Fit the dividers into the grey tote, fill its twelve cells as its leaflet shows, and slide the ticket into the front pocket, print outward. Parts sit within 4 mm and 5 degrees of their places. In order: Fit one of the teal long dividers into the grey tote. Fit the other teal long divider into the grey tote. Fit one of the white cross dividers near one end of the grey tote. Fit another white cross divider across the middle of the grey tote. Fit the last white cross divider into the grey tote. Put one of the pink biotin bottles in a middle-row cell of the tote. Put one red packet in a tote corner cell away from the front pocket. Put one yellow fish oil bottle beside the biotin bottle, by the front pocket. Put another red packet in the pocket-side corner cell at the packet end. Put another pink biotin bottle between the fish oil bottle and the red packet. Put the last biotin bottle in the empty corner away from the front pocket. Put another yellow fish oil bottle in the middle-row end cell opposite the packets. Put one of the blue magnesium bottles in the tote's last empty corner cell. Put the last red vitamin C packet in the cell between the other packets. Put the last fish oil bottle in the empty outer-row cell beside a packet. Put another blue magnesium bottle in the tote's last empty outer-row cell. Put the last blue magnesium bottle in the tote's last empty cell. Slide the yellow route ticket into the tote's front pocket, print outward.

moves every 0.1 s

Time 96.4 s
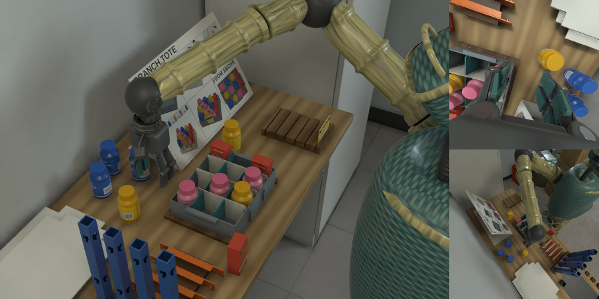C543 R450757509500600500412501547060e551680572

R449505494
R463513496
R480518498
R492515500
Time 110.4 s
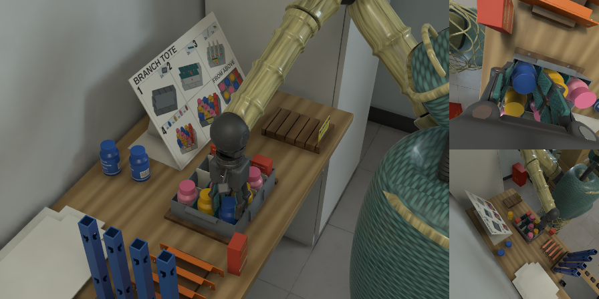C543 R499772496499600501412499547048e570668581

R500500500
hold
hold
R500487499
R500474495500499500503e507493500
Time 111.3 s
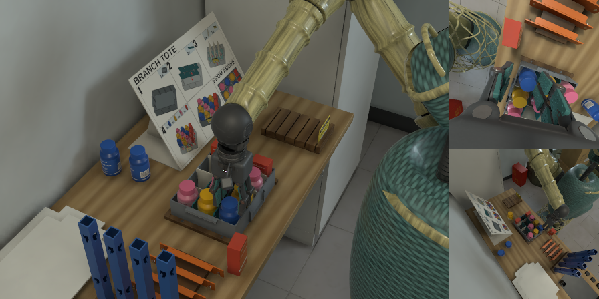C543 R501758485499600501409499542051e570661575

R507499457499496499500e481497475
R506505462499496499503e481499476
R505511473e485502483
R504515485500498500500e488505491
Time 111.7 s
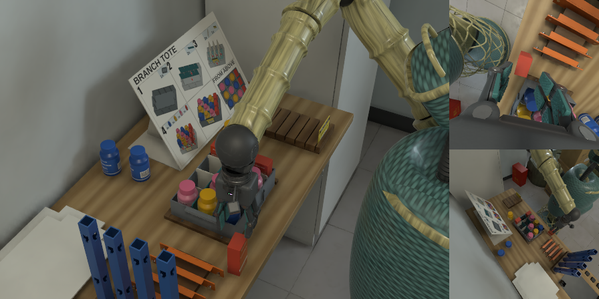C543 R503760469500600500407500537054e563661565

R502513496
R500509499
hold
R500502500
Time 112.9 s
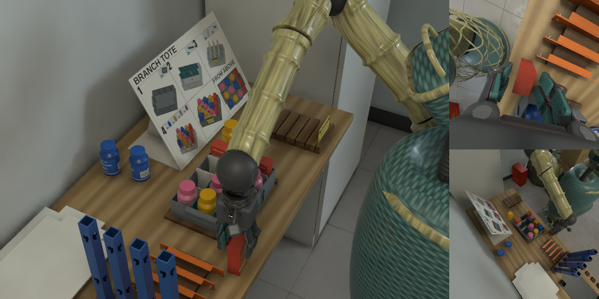C543 R503773466500600500407500538054e557664561

hold
hold
R500499500500500500475
hold
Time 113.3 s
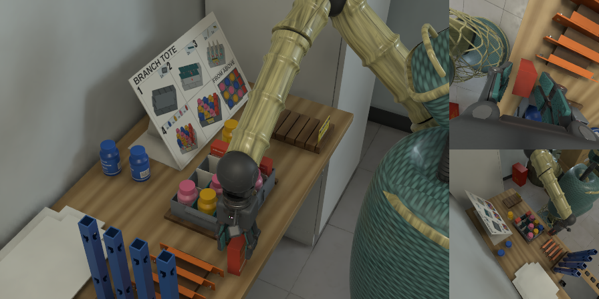C543 R503773466500600500407500538054e556665561

R500500500
hold
hold
hold
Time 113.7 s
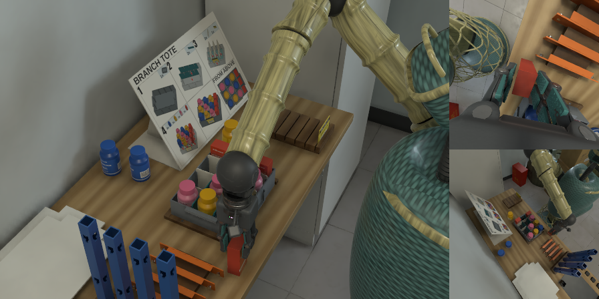C543 R503773466500600500407500538031e556665561

hold
hold
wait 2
Re503493495
Re508481484
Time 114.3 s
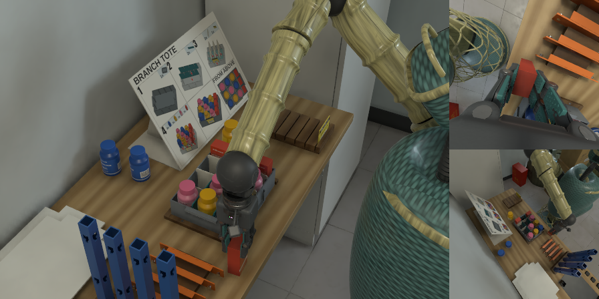C543 R503773467500600500407500538031e557664561

Re513472475
R500500500e514470471
Re514472470
Re514474470
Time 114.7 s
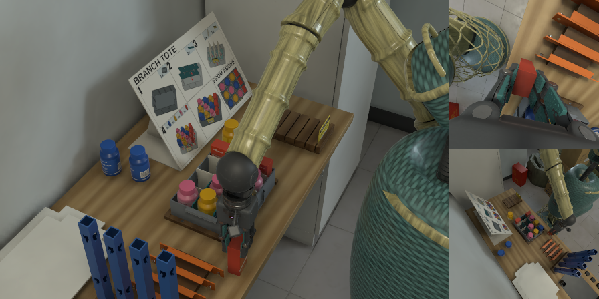C543 R503773466500600500407500538031e562652549

Re514477470
R500500500e513478469
Re513480469
R500500500500501500500e512481469
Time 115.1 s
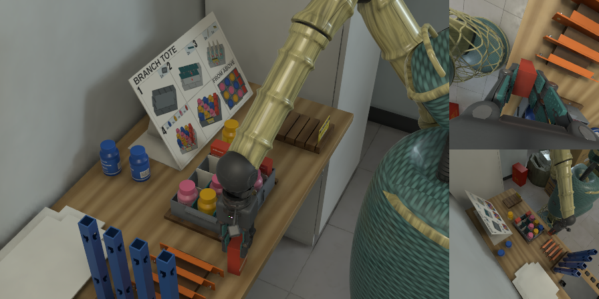C543 R503773466500600500407500537031e568642536

Re512483469
R500500501e512485468
Re512487469
Re511488470
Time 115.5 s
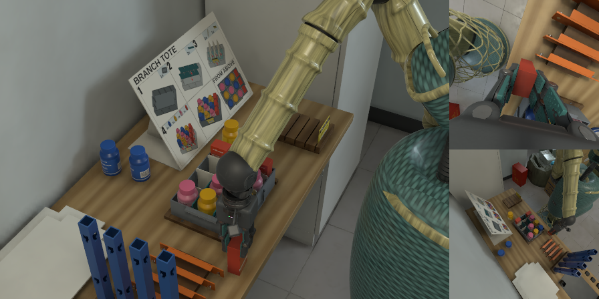C543 R503774466500600500407500538031e573636523

Re507492479
hold
hold
R500486501500495500500e503502521
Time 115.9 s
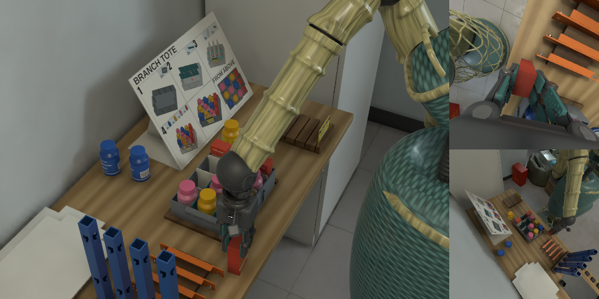C543 R503774466500600500407500538031e575634518

R500471501500490500500e508501535
R500461507500485500500e514499538
R500458511500482500500e517498537
R500459517500481500500
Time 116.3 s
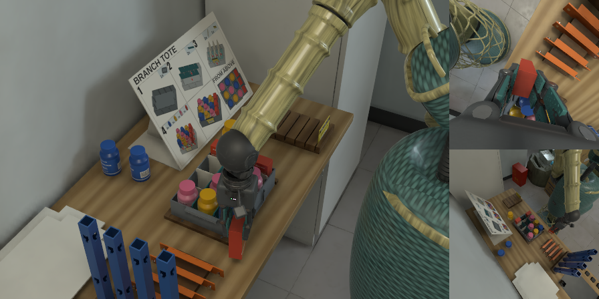C543 R503758469500600500402500518031e580634533

R501463524500480500500
R501469531500480500500
R501475536500481500500
R501483541500481499500
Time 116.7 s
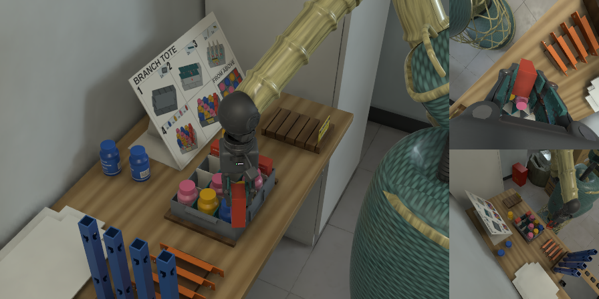C543 R504745482499600500401499489031e588636551

R501489543500480499500
R501494544500480500500
R502496544500481500500e516514537
R502497545500481500500e517513533
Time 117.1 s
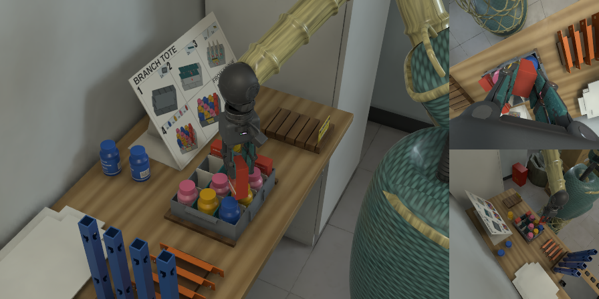C543 R504741501499600499408499461031e595642570

R502499545501481500500e516516534
R501499545501481500500
R502499545500480500500
R502500544500480500500
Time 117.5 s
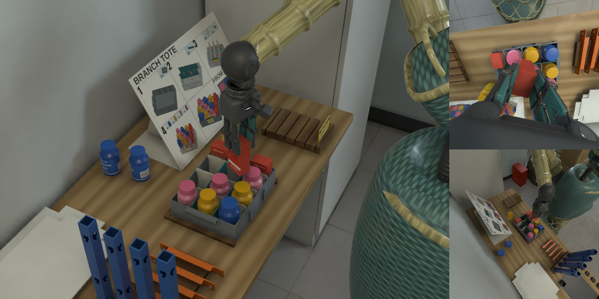C543 R505741521499600499423499436031e602651586

R501503544501481500500
R501509541501481500500
R501516535500482500500
R501520523500485500500
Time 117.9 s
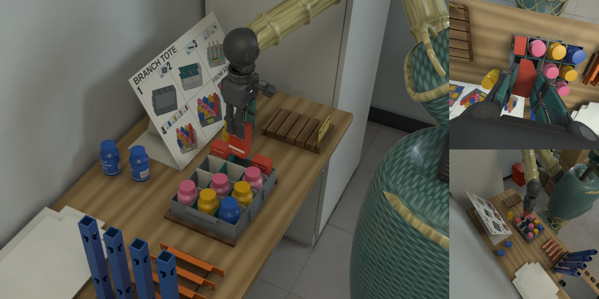C543 R506745539499600499444499417031e608660598

R500520511501489500500e498516513
R500515502
R500509500
R500504500500500500500
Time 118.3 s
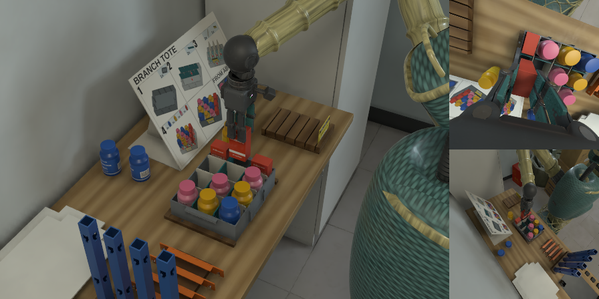C543 R506751542499600500453500412031e607665602

R500502499
hold
hold
hold
hold
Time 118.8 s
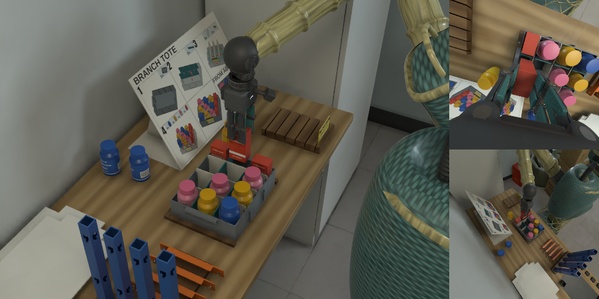C543 R506752542499600500453500412031e607665602

R500502500501500499500
R500506500502500499500
R500515500502500499500
R500524499
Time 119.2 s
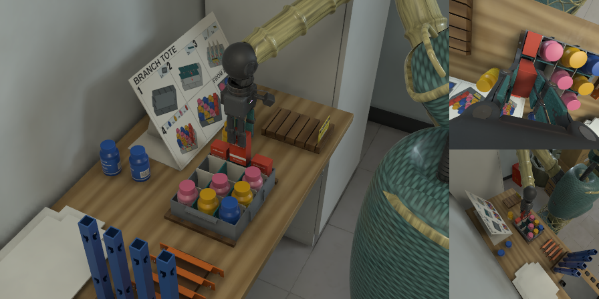C543 R506757542501600502453502412031e605665601

R500534500
R500539500e487514506
R501532499
R501521500500500500509
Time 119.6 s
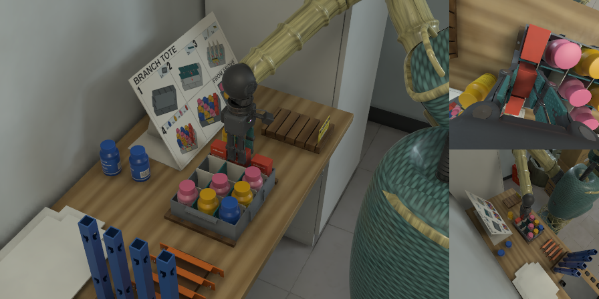C543 R506771542501600502453502412032e599670603

R500509500
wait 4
R500500499
hold
R500500499
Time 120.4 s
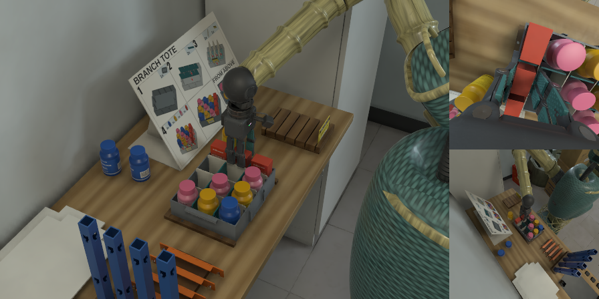C543 R506772542501600502453502412040e599671603

hold
hold
R499490500500503500500
R499480502500506500504
R499478507500511500500
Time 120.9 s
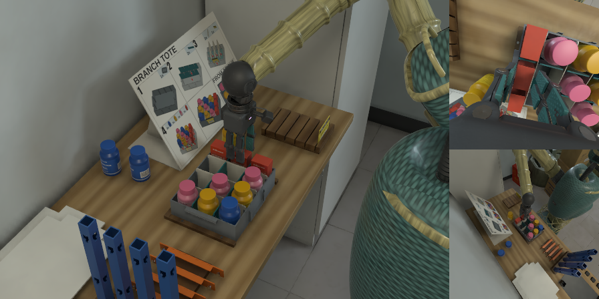C543 R506767543501600502448502415044e600668602

R498482513500516501507e512493499
R496486517500518501500
R496489520500518500500
R496491521500518500503
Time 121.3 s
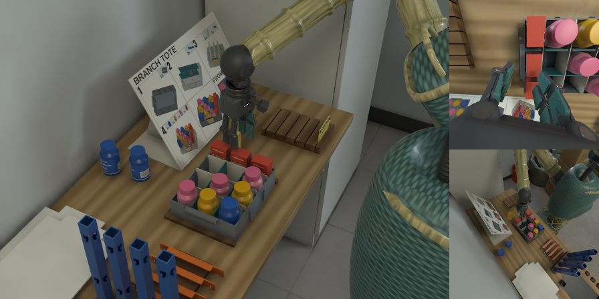C543 R504761551501600501427502432050e605665601

R496493521500518500505
R496494522500518501500
R496495522500518501503e507499502
R496494522500518500500
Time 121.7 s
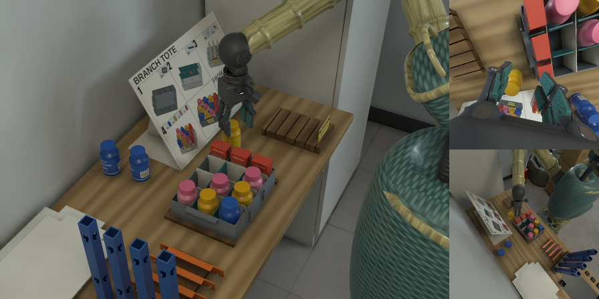C543 R503759560500600501411500454056e609664601

R496495522500517500503
R495496522500517500500
R496499522500518500500
R496504520500517500500
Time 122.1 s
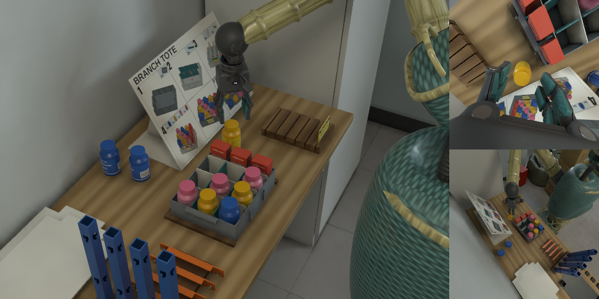C543 R501758570500600500402500479059e610663601

R497508517500516500500
R498509510501513500500e499502501
R499509505501510501500e498502501
R499509502e498501500
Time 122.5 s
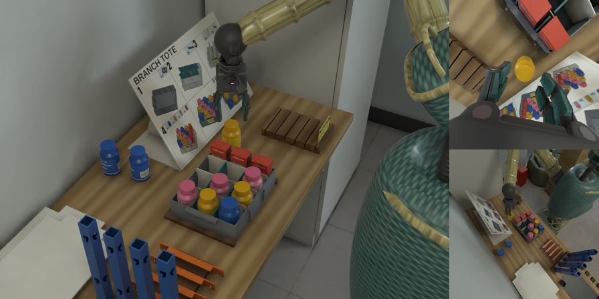C543 R500762574500600500400500496059e610663602

R500507500500501500500
R500505499
hold
hold
hold
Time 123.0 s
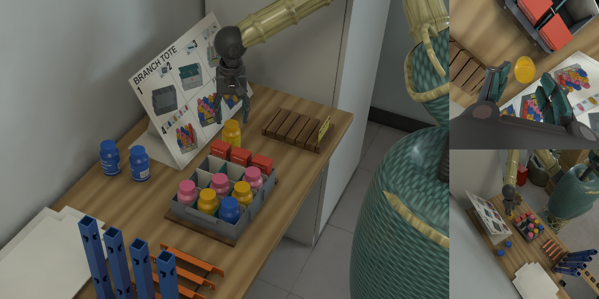C543 R500764574500600500400500496059e609664602

R499508499
R499516498
R499519499
R500515499
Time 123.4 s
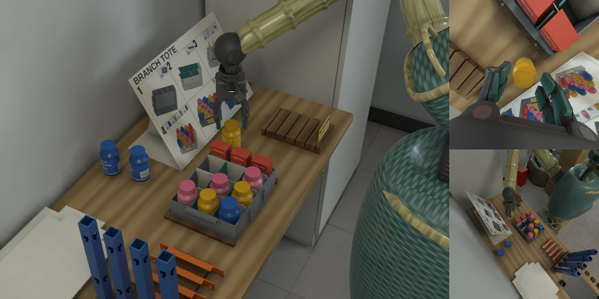C543 R500769574500600500400500496059e607665602

R500508499
hold
hold
R500500500500500500475
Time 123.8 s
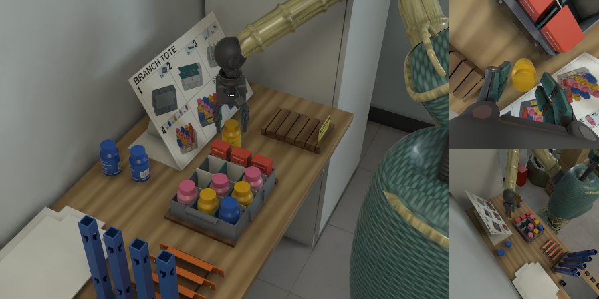C543 R500771574500600500400500496059e606666602

hold
hold
hold
hold
hold
